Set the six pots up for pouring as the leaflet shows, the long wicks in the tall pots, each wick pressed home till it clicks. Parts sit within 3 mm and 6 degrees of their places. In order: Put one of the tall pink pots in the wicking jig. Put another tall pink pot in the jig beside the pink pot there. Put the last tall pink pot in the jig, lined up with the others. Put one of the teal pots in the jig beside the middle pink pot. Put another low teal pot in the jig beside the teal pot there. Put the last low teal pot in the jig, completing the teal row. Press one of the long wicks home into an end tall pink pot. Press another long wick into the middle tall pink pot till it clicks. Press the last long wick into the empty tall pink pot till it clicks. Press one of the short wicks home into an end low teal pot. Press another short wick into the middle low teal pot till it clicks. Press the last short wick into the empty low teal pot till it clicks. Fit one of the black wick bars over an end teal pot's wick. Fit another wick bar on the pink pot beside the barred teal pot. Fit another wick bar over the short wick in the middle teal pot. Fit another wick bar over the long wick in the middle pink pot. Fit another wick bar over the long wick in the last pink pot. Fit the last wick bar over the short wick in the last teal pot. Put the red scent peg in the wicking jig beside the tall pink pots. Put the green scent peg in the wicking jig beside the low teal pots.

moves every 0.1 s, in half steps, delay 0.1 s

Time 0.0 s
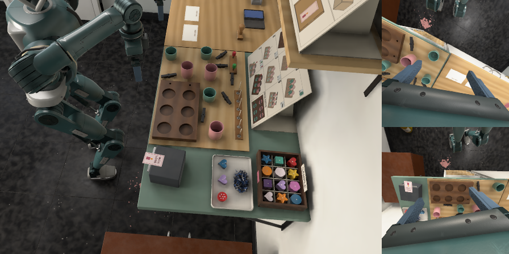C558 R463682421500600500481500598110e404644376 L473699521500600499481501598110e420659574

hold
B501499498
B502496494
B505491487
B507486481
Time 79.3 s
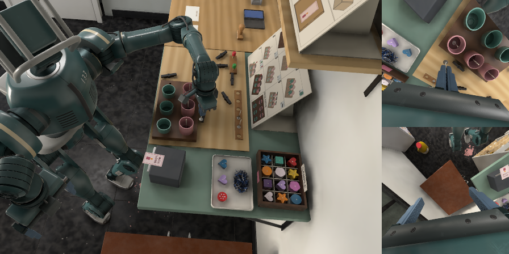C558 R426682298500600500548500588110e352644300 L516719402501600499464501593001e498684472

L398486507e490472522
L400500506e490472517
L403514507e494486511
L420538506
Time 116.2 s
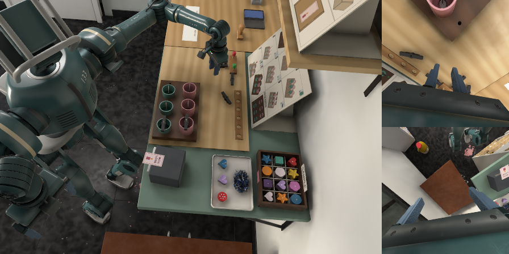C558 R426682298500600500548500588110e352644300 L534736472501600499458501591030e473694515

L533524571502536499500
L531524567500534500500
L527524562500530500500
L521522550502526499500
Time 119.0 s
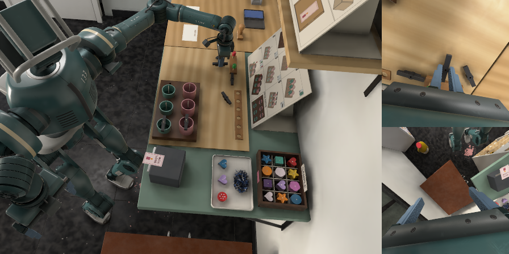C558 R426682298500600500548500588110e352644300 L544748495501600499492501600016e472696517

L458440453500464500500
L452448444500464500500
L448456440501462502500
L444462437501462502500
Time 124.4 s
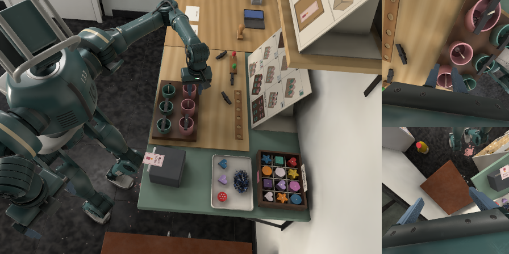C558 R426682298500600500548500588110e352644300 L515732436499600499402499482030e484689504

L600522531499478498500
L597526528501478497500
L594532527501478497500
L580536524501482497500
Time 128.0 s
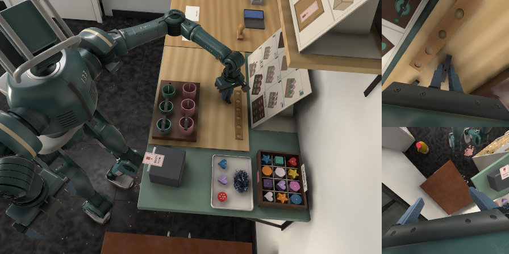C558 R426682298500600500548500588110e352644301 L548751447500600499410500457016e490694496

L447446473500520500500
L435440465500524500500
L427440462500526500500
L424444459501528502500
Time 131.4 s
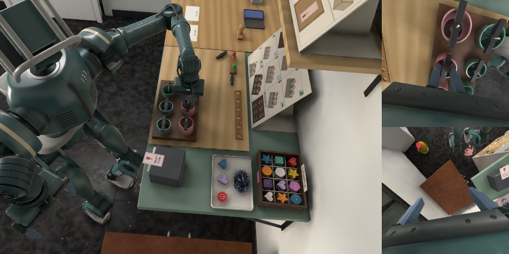C558 R426682298500600500548500588110e352644300 L506736425501600500400501507022e488689498

L500498500
L500486500
L501470502
L511460510
L525460522500500500508
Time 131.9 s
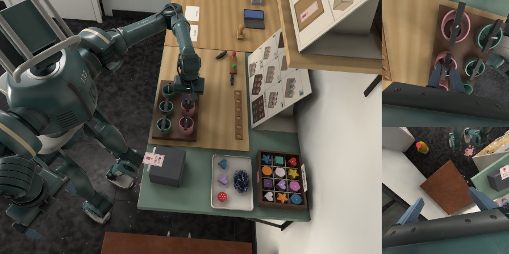C558 R426682298500600500548500588110e352644300 L506733425500600500400500507022e488688498

L545478544
L564496564
L575510572e479506531
L577518573
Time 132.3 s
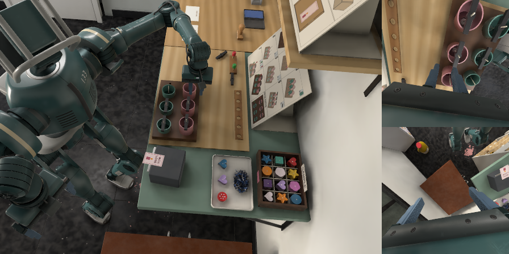C558 R426683298500600500548500588110e352644300 L516728434500600499400500507030e485689502

L577522573
L575526574500502500500
L575530574
L575530572499500498500
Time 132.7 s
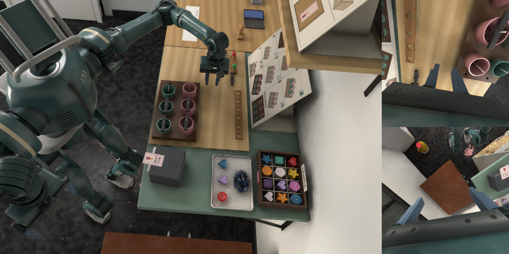C558 R426683298500600500548500588110e352644300 L530731449500600499400500507030e482691506

L574534571
L573536569
L565534559
L554532549
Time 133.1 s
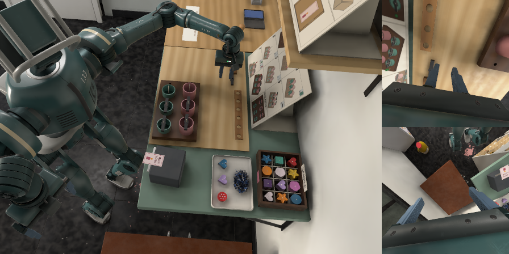C558 R426682298500600500548500588110e352644300 L548739467500600498400500507030e483693505

L536526533
L521520519
hold
L503502501
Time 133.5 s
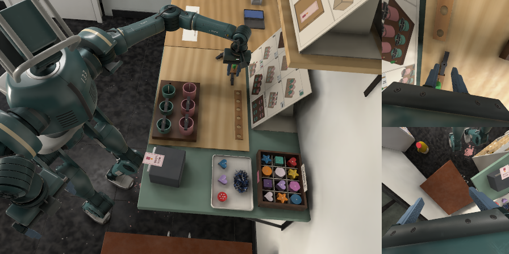C558 R426682298500600500548500588110e352644300 L557745475500600498400500507030e486694502

hold
hold
L499510498
L499520498500502500500
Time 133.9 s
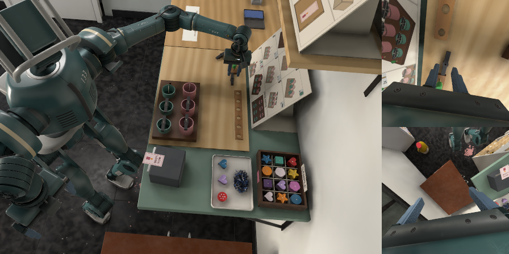C558 R426682298500600500548500588110e352644300 L557746475501600499400501507030e486694502

Re500502500 L500528500e500500500
L500530500
L500524500
L500516500
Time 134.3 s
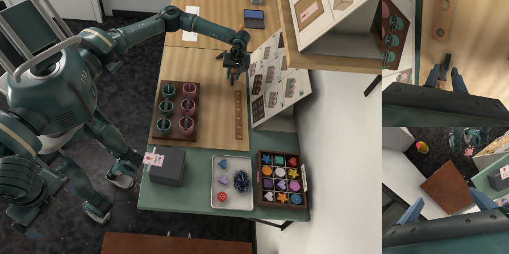C558 R426682298500600500548500588110e352644300 L557752475501600499400501508030e486695502

L500508500
hold
hold
L500500500500500500480
hold
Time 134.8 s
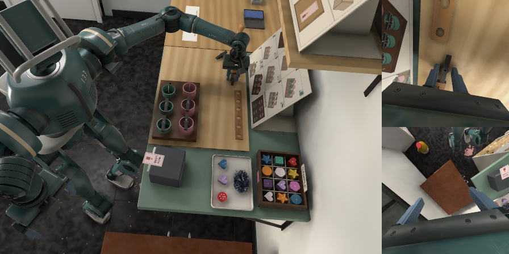C558 R426682298500600500548500588110e352644300 L557753475501600499400501508030e486695502

hold
hold
hold
hold
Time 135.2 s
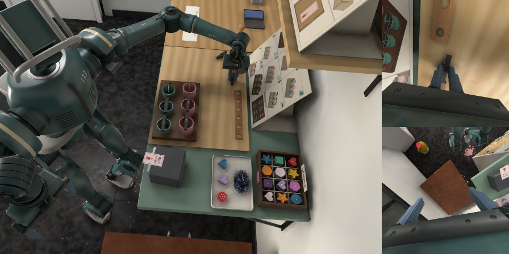C558 R426682298500600500548500588110e352644300 L557753475501600499400501508016e486695502

L500498500
L497488499
L489474496
L471460484
L451452471
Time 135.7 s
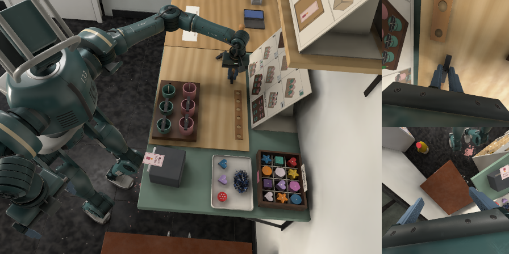C558 R426682298500600500548500588110e352644300 L555749474501600499400501508016e485695503

L434450463500498500500
L426452460
L423454457
L422454455
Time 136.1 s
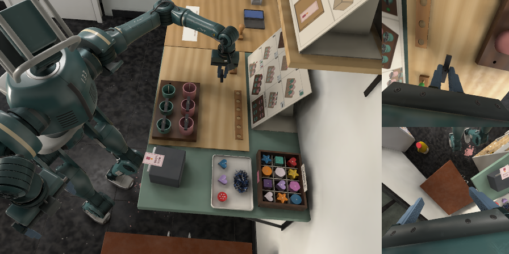C558 R426682298500600500548500588110e352644300 L541739466502600499400502508016e480693509

L419458454
L419460454
L419464454
L420470456502498504500
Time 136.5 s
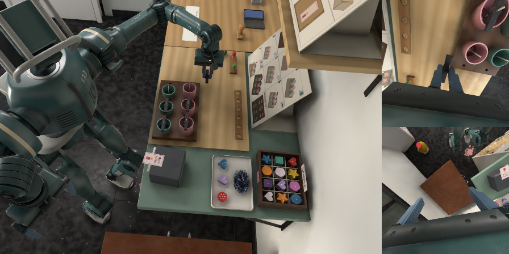C558 R426682298500600500548500588110e352644300 L523729456502600499400502508016e476692513

L429478461
L443488468499500503500
L460500478
L477506488
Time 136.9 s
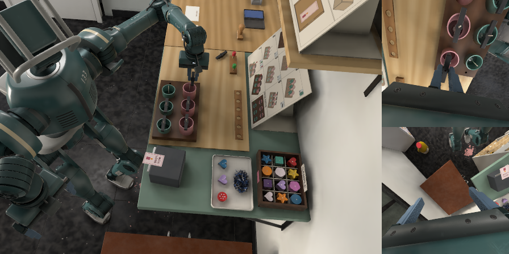C558 R426683298500600500548500588110e352644300 L510725449501600500400501507016e476691513

L491506493
hold
hold
hold
L500508500
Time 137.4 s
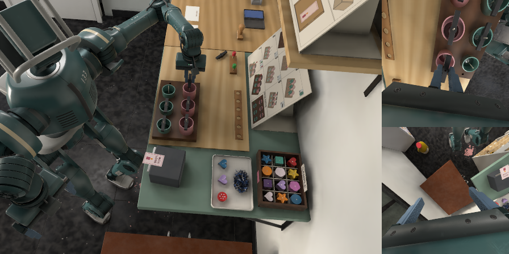C558 R426682298500600500548500588110e352644300 L507726447500600499400500507016e476691513

L502516499
L503518501
L501516502
L500516500
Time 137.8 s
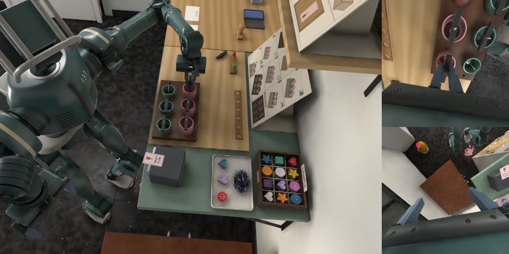C558 R426682298500600500548500588110e352644300 L508730447500600499400500507016e476692513

L499514498
L500514500
L500514500
L500514500
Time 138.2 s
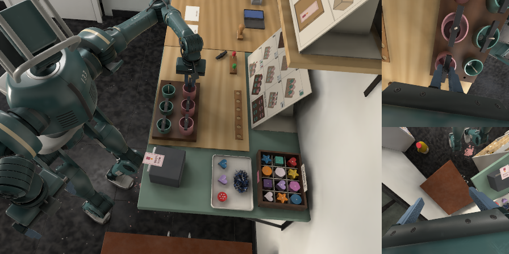C558 R426682298500600500548500588110e352644300 L508733447500600499400500507016e475693514

L500514500
L500514500
L500512500
hold
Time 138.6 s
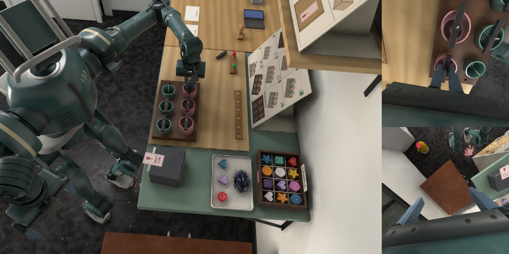C558 R426682298500600500548500588110e352644300 L508736447500600499400500507016e475693514

hold
hold
L500500500500498500510
L500500500500498500506
hold
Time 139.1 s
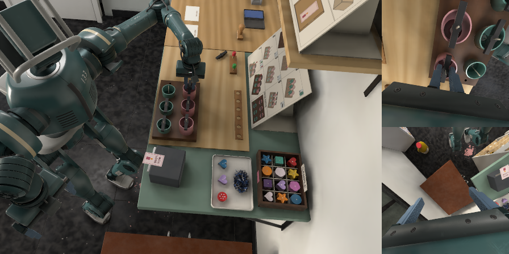C558 R426682298500600500548500588110e352644300 L508736447500600499400500506023e475694514

hold
L500492500
L500480500e499488498
L502468506500504500500
